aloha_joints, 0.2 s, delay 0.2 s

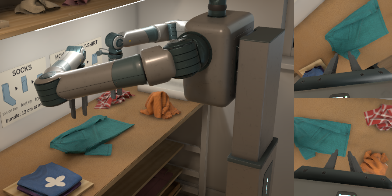R joints 76 33 -84 103 -102 90 71, 592 -144 160, 1 0 -100, -3 -100 0, 40. L joints 73 31 -80 102 -104 94 43, 597 130 164, 0 0 -100, -43 -90 0, 40. Torso joints 796. Base. Camera -471 1395 892, 47 -80 -37, -87 -50 -1
[1.281, 0.539, -1.390, 1.776, -1.818, 1.648, 0.755, 0.31, 1.329, 0.582, -1.473, 1.802, -1.787, 1.577, 1.240, 0.32, 0.796, 0.000, 0.000, 0.000]

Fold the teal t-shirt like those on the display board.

[1.255, 0.545, -1.366, 1.872, -1.827, 1.684, 1.125, 0.31, 1.331, 0.593, -1.471, 1.861, -1.777, 1.595, 1.271, 0.32, 0.796, 0.000, 0.000, 0.000]
